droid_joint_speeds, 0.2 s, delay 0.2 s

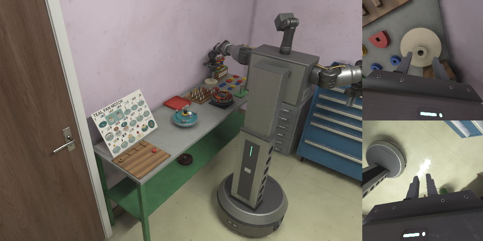R joints 107 53 -119 117 -72 3 -75, 448 -367 185, 0 1 -100, 73 -68 -1, 19. L joints 77 56 -131 24 -56 42 41, 428 770 67, -1 0 -100, 54 84 0, 52. Torso joints 804. Base. Camera -1528 -576 1121, 63 55 -55, 66 -75 0

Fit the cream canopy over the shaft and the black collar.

[0.00, 0.00, 0.00, -0.01, 0.00, 0.00, -0.01, 0.83, -0.22, -0.05, 0.07, -0.07, 0.17, 0.03, 0.11, 0.53, 0.000, 0.000, 0.000, 0.00]
